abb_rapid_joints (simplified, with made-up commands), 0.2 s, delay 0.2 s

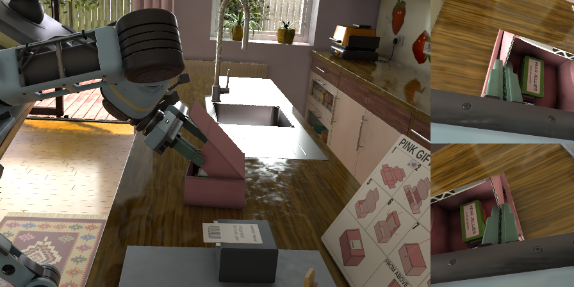R joints 142 16 -119 128 47 -94 136, 504 -91 899, 80 -18 -58, -27 -96 -8, 2. L joints 123 32 -101 128 29 -81 100, 536 68 899, 80 -16 -58, -14 -99 7, 2. Torso joints 341. Base. Camera 373 -1066 1270, 16 93 -32, 99 -15 7
T_ROB_R: MoveAbsJ [141.6,16.0,-118.7,128.3,46.6,-93.7,136.1], v10, fine, tool0;
T_ROB_R: g_MoveTo 1.6;
T_ROB_L: MoveAbsJ [122.6,32.2,-101.3,128.0,28.7,-80.8,99.5], v10, fine, tool0;
T_ROB_L: g_MoveTo 1.7;
Set_torso [340.7];
Set_base [0.0,0.0,0.0];

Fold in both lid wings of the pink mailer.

T_ROB_R: MoveAbsJ [139.8,13.0,-122.5,129.4,40.5,-98.3,139.3], v80, fine, tool0;
T_ROB_R: g_MoveTo 0.0;
T_ROB_L: MoveAbsJ [119.9,33.0,-104.2,129.8,18.5,-81.2,100.8], v60, fine, tool0;
T_ROB_L: g_MoveTo 0.3;
Set_base [-0.2,0.2,0.0];
